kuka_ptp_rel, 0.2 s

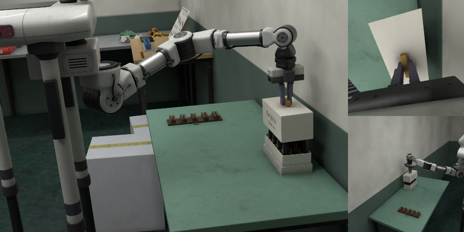R joints -38 107 91 72 73 93 -124, 853 3 226, 3 -2 -100, 100 -2 3, 13. Torso joints 644. Base. Camera 321 -1428 708, 10 94 -33, 99 -12 -6

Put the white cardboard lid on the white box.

PTP_REL {A1 -2.95, A2 -1.12, A3 0.01, A4 4.91, A5 1.48, A6 -3.84, A7 -1.66}
GRIP(0.0)
